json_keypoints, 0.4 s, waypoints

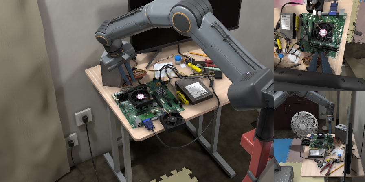R 747 193 79, -2 -28 -96, 6 96 -28, 15. Camera -564 814 1312, 67 -33 -67, -48 -88 -4
{"arm": {"points": [749.2, 226.1, 194.1, 746.1, 176.0, 83.7, 748.3, 209.2, 74.0]}}

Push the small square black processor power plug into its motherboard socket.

{"arm": {"points": [749.1, 218.1, 158.9, 745.5, 163.3, 50.9, 747.5, 196.1, 39.7]}}
